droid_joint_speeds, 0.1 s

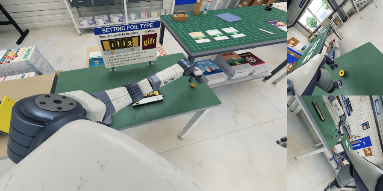R joints -5 55 15 124 74 -67 -47, 469 -340 209, 41 -12 -91, 48 87 10, 96, tips 15 -12 123, 21 106 124, 4 106 125, -13 107 122, -28 104 102. L joints 47 12 -37 61 30 -50 2, 742 98 75, 17 -3 -98, -91 39 -17, 43, tips 15 -18 124, 24 -76 126, 6 -76 125, -10 -41 66, -21 -39 59. Torso joints 797. Base. Head 37 54. Camera 109 44 650, 47 36 -81, 60 -80 0

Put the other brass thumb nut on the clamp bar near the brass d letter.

[-0.01, 0.00, 0.01, 0.00, 0.00, 0.00, 0.00, 0.00, 0.000, 0.000, 0.000, 0.000, 0.000, 0.000, 0.000, 0.000, 0.000, 0.000, 0.000, 0.000, 0.000, 0.000, 0.000, 0.33, -0.33, 0.02, -0.70, -0.27, -0.21, 0.43, 0.56, 0.000, 0.000, 0.000, 0.000, 0.000, 0.000, 0.000, 0.000, 0.000, 0.000, 0.000, 0.000, 0.000, 0.000, 0.000, 0.000, 0.000, 0.000, 0.00, 0.00, 0.00]
